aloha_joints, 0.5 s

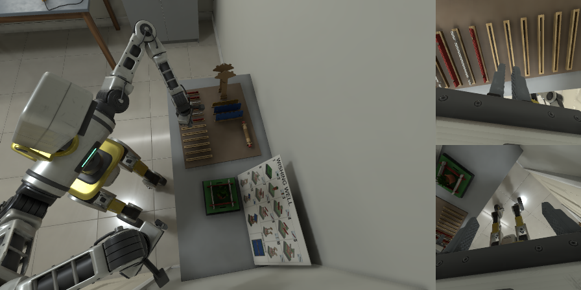R joints 132 28 -106 80 -55 101 -125, 450 -143 449, 0 0 -100, -10 -100 0, 110. L joints 31 107 -66 134 68 -50 55, 259 403 107, 16 4 -99, 26 -97 0, 13. Torso joints 460. Base. Camera 584 -62 1123, -13 38 -92, 91 42 4
[0.540, 1.868, -1.146, 2.333, 1.188, -0.873, 0.956, 0.12, 2.298, 0.493, -1.852, 1.393, -0.968, 1.770, -2.177, 1.00, 0.460, 0.000, 0.000, 0.000]

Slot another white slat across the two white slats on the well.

[0.556, 2.023, -1.461, 2.252, 1.085, -0.606, 1.178, 0.12, 2.297, 0.492, -1.852, 1.394, -0.969, 1.769, -2.176, 1.00, 0.461, 0.000, 0.000, 0.000]
